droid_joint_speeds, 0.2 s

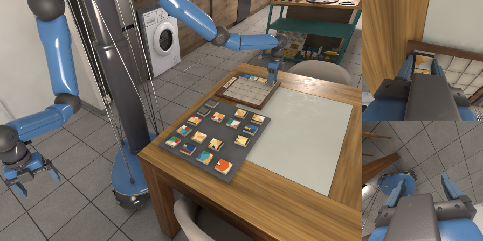R joints 33 16 99 0 -115 -33, 445 -457 855, 0 0 -100, 0 -100 0, 94. L joints 64 43 43 0 -86 -41, 335 746 794, 1 0 -100, 40 -92 0, 49. Torso joints 653. Base. Camera 1068 -208 1452, -69 33 -64, 49 87 -8

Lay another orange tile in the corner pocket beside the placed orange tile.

[0.00, 0.00, 0.00, 0.00, 0.00, 0.00, 0.00, 0.00, 0.05, -0.14, 0.00, 0.09, 0.00, 0.62, 0.000, 0.000, 0.000, 0.00]
